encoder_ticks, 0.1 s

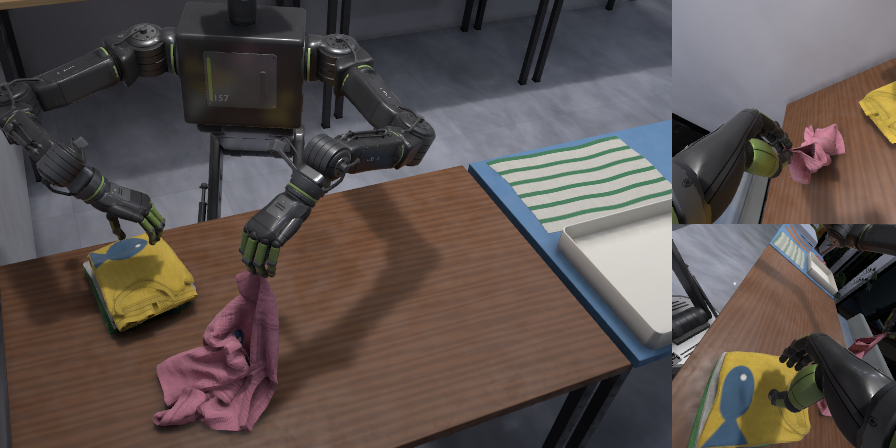R joints 80 52 -74 93 117 -79 -61, 455 -183 147, 0 2 -100, -17 99 1, 45, tips 15 17 125, 21 77 126, 4 77 125, -13 78 121, -27 79 109. L joints 86 30 -64 76 81 -62 -2, 634 81 259, 16 -15 -97, -70 68 -23, 0, tips 15 -42 122, 21 -56 124, 4 -56 125, -12 -54 121, -28 -56 110. Torso joints 335. Base. Camera 1481 164 1138, -74 4 -68, 0 100 6
2959,2637,1205,3106,3376,1152,1355,45,15,17,125,21,77,126,4,77,125,-13,78,121,-27,79,109,3023,2393,1321,2911,2968,1343,2030,0,15,-42,122,21,-56,124,4,-56,125,-12,-54,121,-28,-56,110,335,0,0,2048

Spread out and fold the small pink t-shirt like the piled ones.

2959,2637,1205,3106,3376,1152,1355,45,15,16,125,21,78,126,4,77,125,-13,79,121,-27,80,109,3048,2408,1329,2933,2948,1323,2087,0,16,-46,120,21,-54,123,4,-56,124,-12,-54,121,-28,-56,110,335,0,0,2048
